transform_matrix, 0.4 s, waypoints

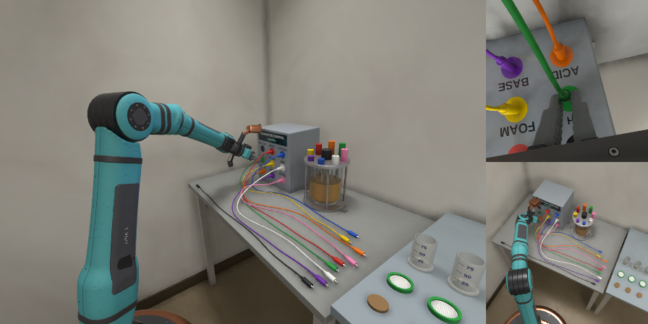R 652 625 886, 78 26 -57, -31 95 0, 12. Base. Camera 345 -469 1251, 19 93 -31, 97 -22 -7
matrix: -0.537 -0.313 0.783 0.652 -0.181 0.950 0.256 0.625 -0.824 -0.004 -0.567 0.886; gripper: 0.012
base: 0.000 0.000 0.000

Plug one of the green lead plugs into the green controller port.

matrix: -0.554 -0.312 0.772 0.665 -0.119 0.947 0.298 0.629 -0.824 0.074 -0.562 0.886; gripper: 0.000
